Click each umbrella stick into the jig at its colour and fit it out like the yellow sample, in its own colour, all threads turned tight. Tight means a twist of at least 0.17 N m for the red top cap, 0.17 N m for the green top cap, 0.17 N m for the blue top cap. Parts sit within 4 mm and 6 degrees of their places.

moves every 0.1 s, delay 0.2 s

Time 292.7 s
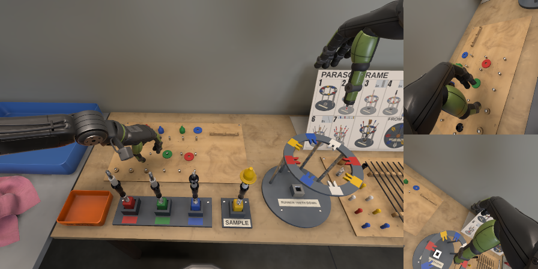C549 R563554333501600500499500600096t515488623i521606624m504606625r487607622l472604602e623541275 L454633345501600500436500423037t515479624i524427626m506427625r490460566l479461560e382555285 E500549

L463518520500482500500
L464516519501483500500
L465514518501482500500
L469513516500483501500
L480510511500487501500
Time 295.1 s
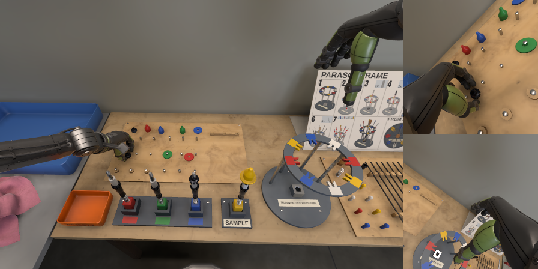C549 R563554333501600500499500600096t515488623i521606624m504606625r487607622l472604602e623542275 L427655359500600500481500402027t515474624i524432625m506431624r490460565l479461559e382568283 E500549

L500501499t500496500i500505500m500504500
L500501499500501500500t501495500i500505500m500505500
Lt501495500i500505500m500504500
Lt501494500i500505500m500504501
Lt501499499i500500499m500504500
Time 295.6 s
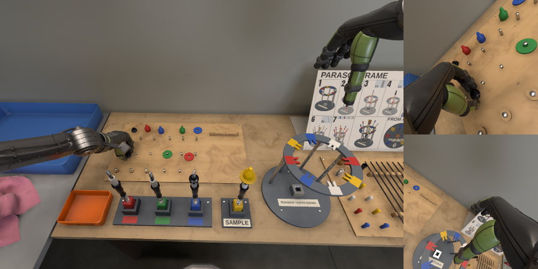C549 R563554333501600500499500600096t515488623i521606624m504606625r487607622l472604602e622542276 L427655360500600500481500402020t514473625i524438625m506437625r490460566l478461560e382568284 E500549

Li499500499m500505500
Lm500506499
Lt501494499i499503500m500500499
Lt501488498i499505499m500501499r500500498l500500498
Lt501484497i499506499m500503498r500500497l501500497
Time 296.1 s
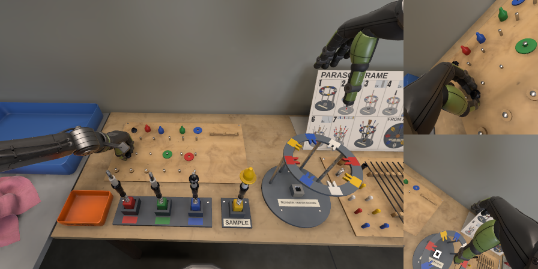C549 R563555333501600500499500600096t515488623i521606624m504606625r487607622l472604602e622542276 L427655360500600500481500402017t515473624i524439625m506443626r490460566l478461560e382568284 E500549

Li499506498m500505498r500500497
Li499507498r500500497l501499497
Lr500500497
L500499499r500500497l500500498
L502485497500503501500r500500497l500500498
